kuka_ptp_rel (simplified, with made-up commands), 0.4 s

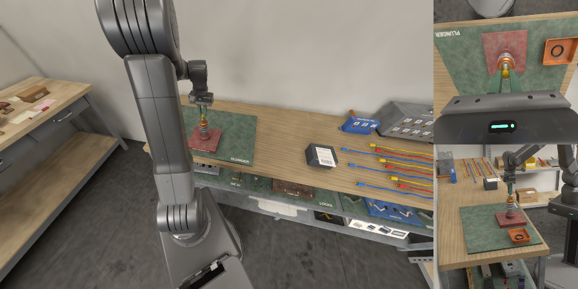R joints 23 30 86 0 64 16, 471 -250 219, 0 0 -100, 64 77 0, 16. Torso joints 531. Base. Camera -101 -36 707, 56 -29 -77, -46 -89 0

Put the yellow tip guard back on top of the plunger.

PTP_REL {A1 -0.08, A2 0.10, A3 -0.04, A4 -0.19, A5 0.13, A6 0.20}
GRIP(31.9)
